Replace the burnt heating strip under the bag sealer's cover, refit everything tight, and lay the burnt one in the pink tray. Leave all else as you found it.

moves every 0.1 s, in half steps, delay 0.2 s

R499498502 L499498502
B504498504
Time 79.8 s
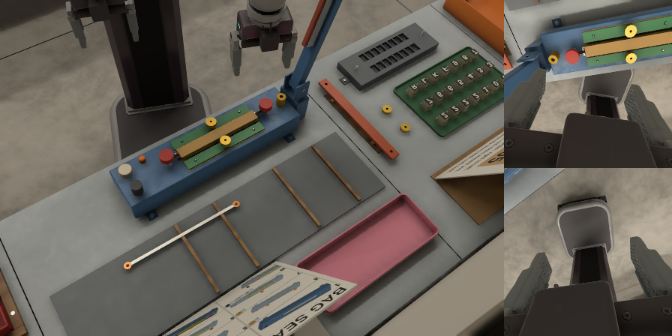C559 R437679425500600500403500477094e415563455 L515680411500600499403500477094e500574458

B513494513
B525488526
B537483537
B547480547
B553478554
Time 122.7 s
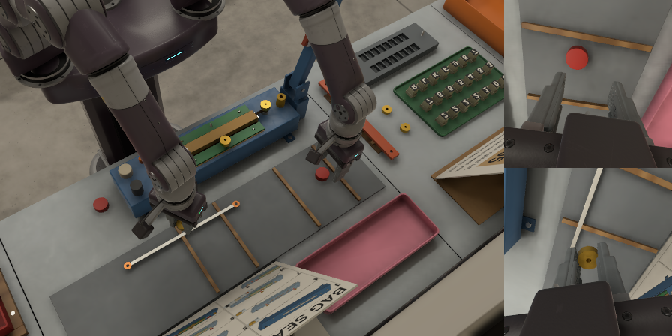C559 R477724335500600501583501444022e442620373 L557727379500600499556500417052e522627421

R493584472497552500500
R498568493497530500500
R499542501
R497522503
R499512501
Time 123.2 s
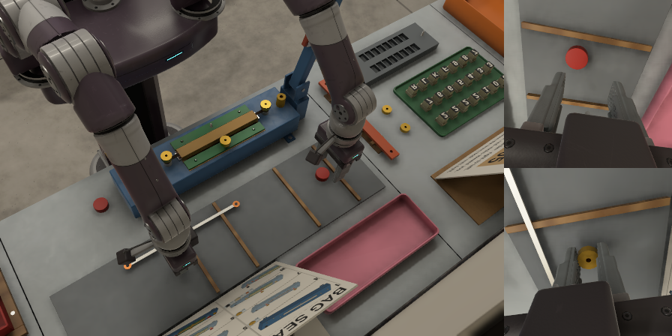C559 R475741326500600500557500418022e445634364 L557727379500600500556500417052e522627422

hold
hold
hold
R500500500
hold
hold
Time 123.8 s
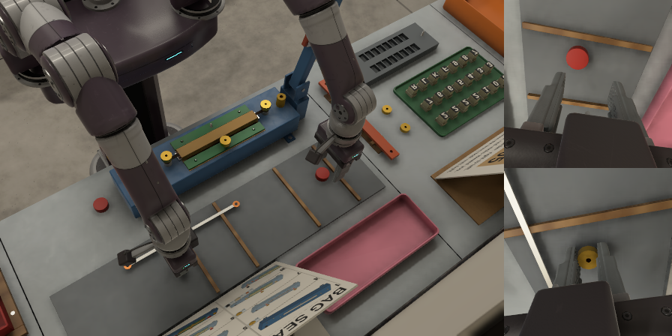C559 R475742326500600500557500418022e445635364 L556727379500600500556500417052e522627421

hold
R499498501
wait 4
R499498501500500500513
hold
hold
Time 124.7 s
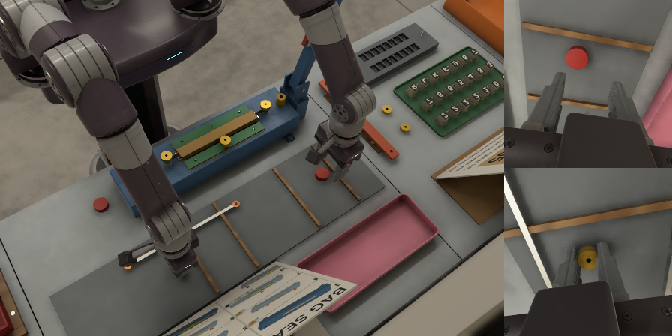C559 R475742326500600500557500418022e445635364 L556727379500600500556500417052e522627421

hold
R499490501
R497474503
R499456510500526500500
R504442520500570500500
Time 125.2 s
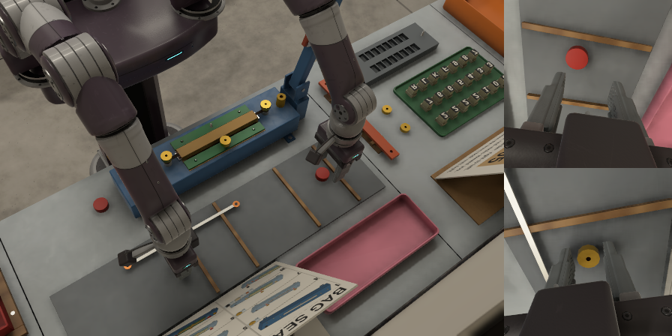C559 R475740326500600500557500418035e444633365 L557727379500600500556500417052e522627421

R508434535500598500500
R515430549500608500500
R521438563500612500500
R523454576500610500500
R524470585501610501500
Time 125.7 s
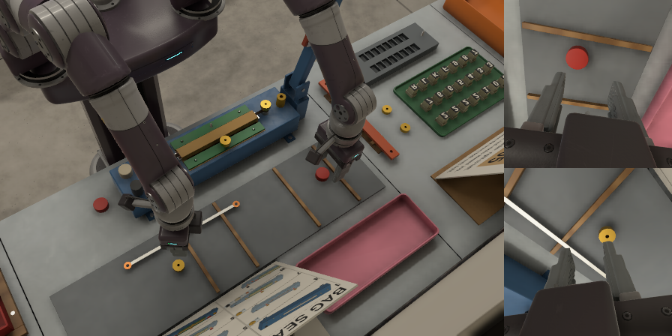C559 R479723336500600499475500403035e443619374 L556727379500600500556500417052e522627421

R527482588501610501500
R527488591500612500500
R528488591501610499500
R528488591501610499500
R528490591501610499500
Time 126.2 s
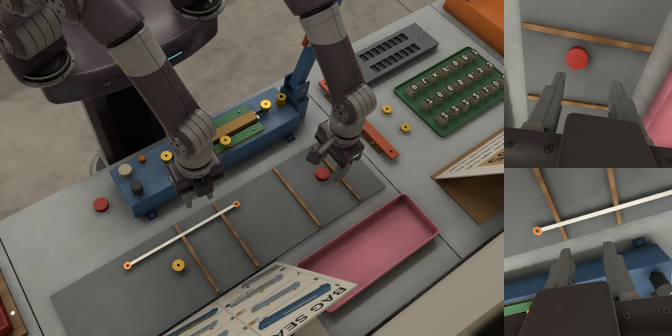C559 R486718360500600499404500472035e445612388 L557727379500600500556500417052e522627421

R526492592500610500500
R528496591500610500500
R527502588501610499500
R524508583501610499500
R518512569501610499500
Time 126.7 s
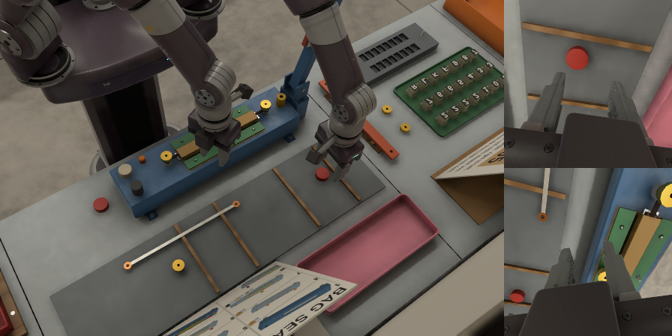C559 R494717384500600499427500568035e449610401 L557727380500600500556500417052e522627421

R513512550501610499500
R508506529501586499500
R502502513500542500500
hold
hold
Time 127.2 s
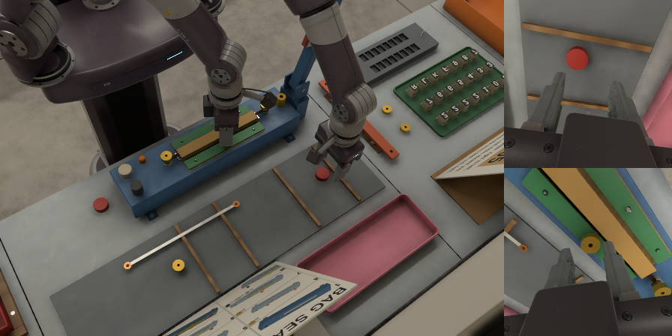C559 R498719395500600500498500600035e452611407 L557727380500600500556500417052e522627421

hold
R497512503
R496526504
R496528502
R497524500
R497516500
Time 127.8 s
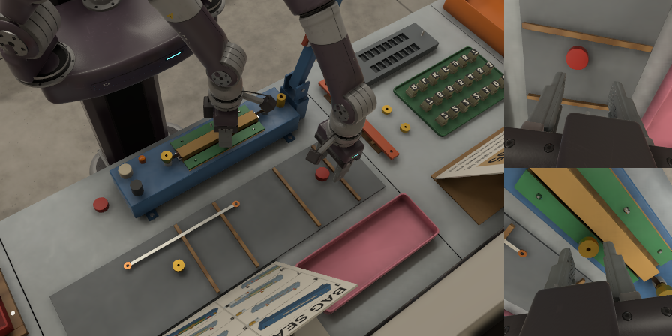C559 R498723396499600500498500600035e454614406 L557727380500600499556500417052e522627421

R499506501500500497464
hold
hold
hold
R497498500500492500500
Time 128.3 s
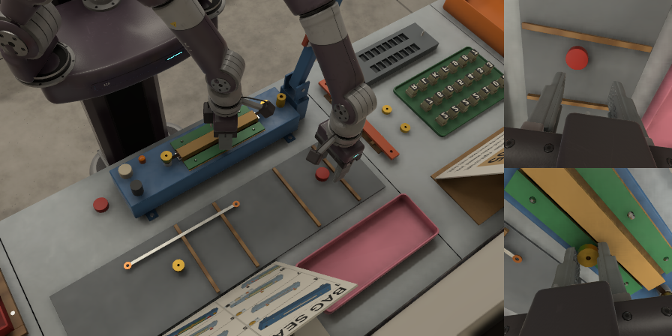C559 R498726395500600500498500600023e455615406 L557727380500600500556500417052e522627421

R497498500500450500500
R497498500500406500500
R497498500500386500500
R497498500500382500500
R497498500500382500500
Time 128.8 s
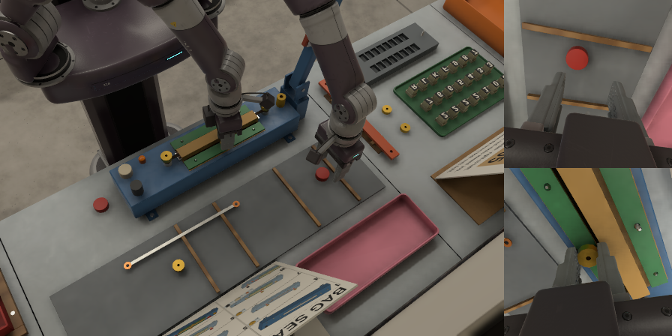C559 R498726395500600500453500588022e455615406 L557727380500600499556500417052e522627421

R497498500501382501500
R497498500501382501500
R497498500501382501500
R497498500501380501500
R497500500500382500500
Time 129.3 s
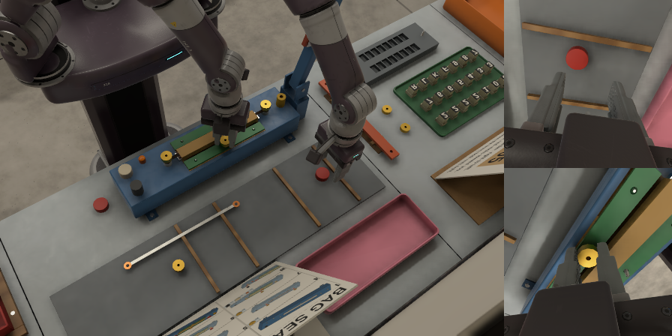C559 R498726396500600500400500498022e455615406 L557727380500600500556500417052e522627421

R497500500500382500500
R497500500500382500500
R497500500500382500500
R497500500500382500500
R497500500500382500500
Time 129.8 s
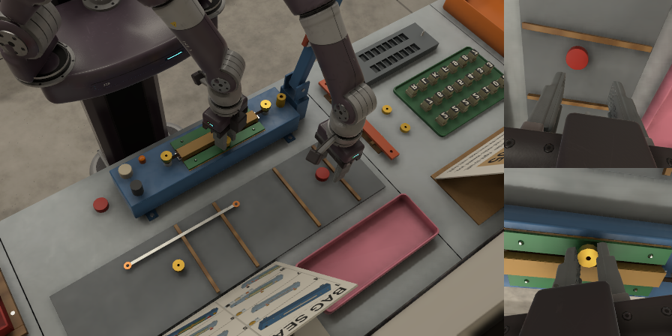C559 R498726395500600500458500409022e455615406 L557727380500600500556500417052e522627421

R497500500501380501500
R497500500501382501500
R497500500500382500500
R497500500500382500500
R497500500500382500500
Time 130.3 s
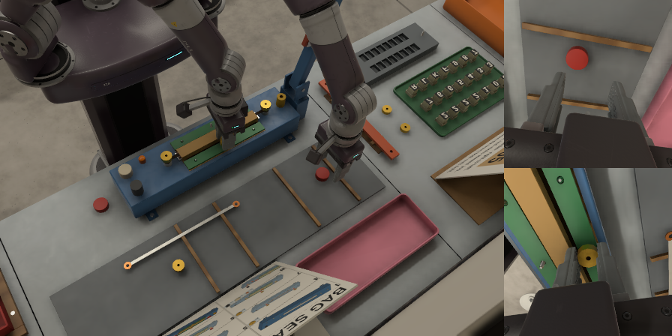C559 R498726395500600500562500422022e455615406 L557727380500600499556500417052e522627421

R497500500500382500500
R497500500501382501500
R497500500501380501500
R497500500500380500500
R497500500500382500500
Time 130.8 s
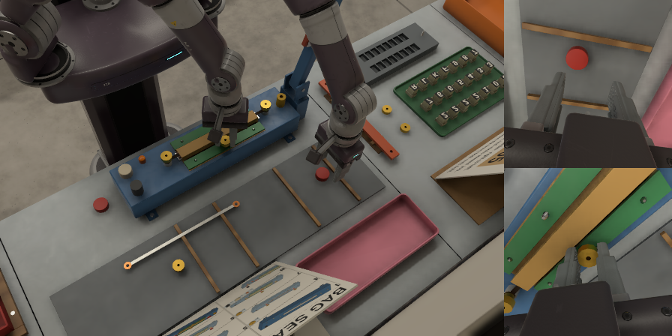C559 R498726395500600500598500521022e455615406 L557727380500600500556500417052e522627421

R497500500500390500500
R497500500500432500500
R497500500500476500500
hold
hold
